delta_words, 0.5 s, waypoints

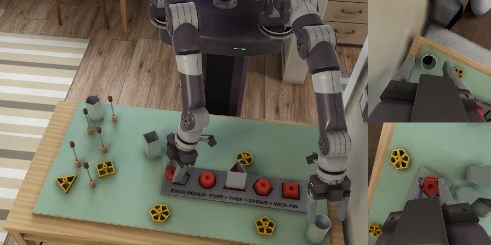R -35 1092 731, -29 94 -16, -48 1 88, 43. L 385 1035 548, 4 91 -42, -99 -1 -11, 74. Base. Camera 2018, 0 76 65, 100 0 0

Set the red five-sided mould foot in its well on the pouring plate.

R right 12 down 6 away 4 cw 1 close 10 L right 1 down 1 near 1 tipaway 0 B500500500
